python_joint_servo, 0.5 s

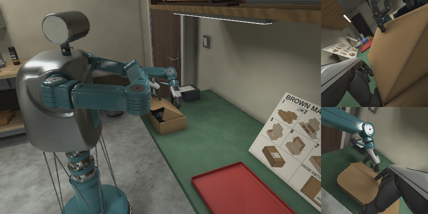R joints 92 21 -84 118 55 -85 86, 435 17 1010, -10 12 -99, 97 22 -7, 59, tips 15 -3 124, 15 97 125, 7 44 74. L joints 71 22 -61 56 101 -68 -56, 577 93 899, -11 -16 -98, -23 96 -14, 23, tips 16 -20 106, 16 -74 108, 6 -44 74. Torso joints 306. Base. Camera 341 -1019 1496, 12 88 -46, 99 -16 -5
right.servo_j([1.597, 0.369, -1.457, 2.053, 0.963, -1.490, 1.499])
right.gripper.move(0.059)
right.move_thumb(0.015, -0.003, 0.124)
right.move_index(0.015, 0.097, 0.125)
right.move_middle(0.007, 0.044, 0.074)
left.servo_j([1.232, 0.393, -1.063, 0.975, 1.760, -1.195, -0.971])
left.gripper.move(0.023)
left.move_thumb(0.016, -0.020, 0.106)
left.move_index(0.016, -0.074, 0.108)
left.move_middle(0.006, -0.044, 0.074)
torso.move(0.306)
base.move(0.000, 0.000, 0.000)

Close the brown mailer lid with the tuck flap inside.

right.servo_j([1.535, 0.388, -1.599, 2.173, 0.570, -1.481, 1.664])
right.gripper.move(0.058)
right.move_index(0.015, 0.096, 0.126)
left.servo_j([1.225, 0.401, -1.062, 0.993, 1.759, -1.191, -0.963])
left.gripper.move(0.048)
left.move_thumb(0.014, 0.000, 0.121)
left.move_index(0.015, -0.087, 0.122)
left.move_middle(0.006, -0.044, 0.075)
